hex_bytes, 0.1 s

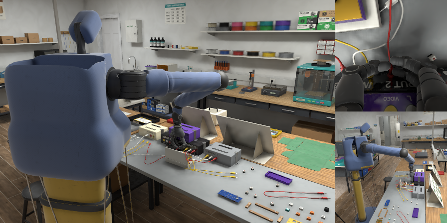R 74 861 1825, 6 100 6, -68 0 73, 1, tips 0 -13 158, 15 6 159, -15 13 160. Base. Camera 890, 0 30 95, 100 1 0

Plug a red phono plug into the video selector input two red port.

800800800800800800E4E80080080080081F7FA800800800800800800
